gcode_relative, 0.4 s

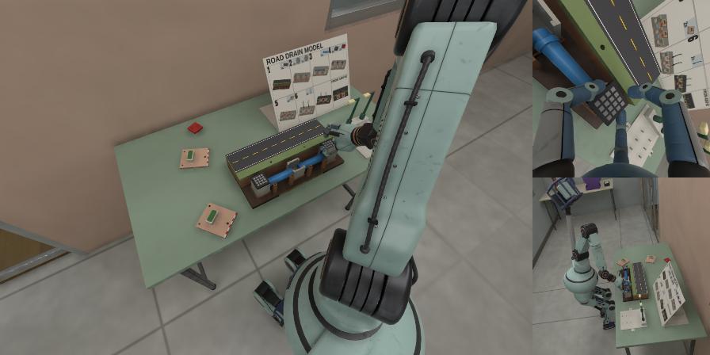R 272 -383 111, 65 -14 -74, 14 -94 30, 43, tips 0 -34 146, 16 10 142, -31 17 146. Base. Camera 27 162 704, 40 -37 -84, -68 -73 0

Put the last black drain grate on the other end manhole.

G91 G1 X0.0 Y-4.5 Z-7.3 A-2.2 B1.0 C2.7 S27.6
M100 (middle) 0.5 1.1 0.0
